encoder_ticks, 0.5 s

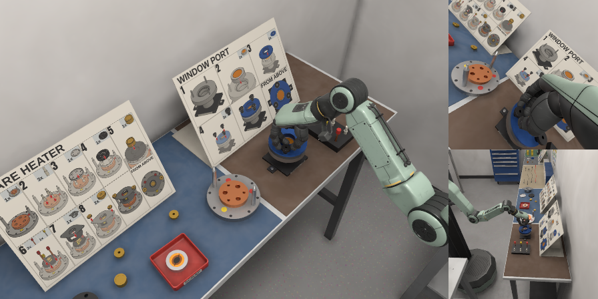R joints -5 22 101 13 -88 -19, 672 121 988, 0 0 -100, 88 47 0, 11, tips 12 40 147, 30 77 151, 7 64 146, -13 52 68. Torso joints 716. Camera 90 686 1899, 55 -34 -76, -53 -85 0
1985,2295,3196,2199,1050,1828,11,12,40,147,30,77,151,7,64,146,-13,52,68,716

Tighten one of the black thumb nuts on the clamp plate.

2030,2348,3107,2364,984,1564,36,19,30,148,31,82,150,8,85,150,-13,48,78,716
